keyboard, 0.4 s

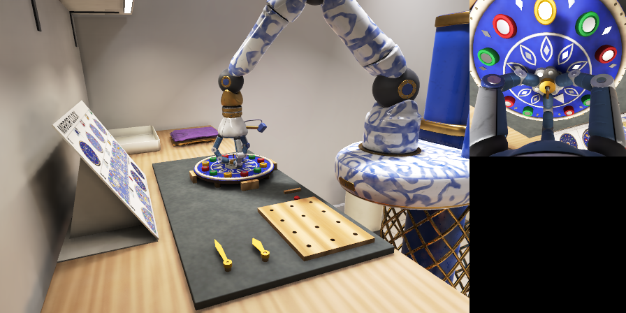R -14 305 918, -1 100 0, -67 0 -74, 29, tips 0 -23 132, 19 11 132, -19 12 132. Base. Camera 1176, -1 29 96, 100 4 0

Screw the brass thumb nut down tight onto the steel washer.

> q47 x6 thumb 0 4 0 index -3 -2 0 middle 3 -2 0
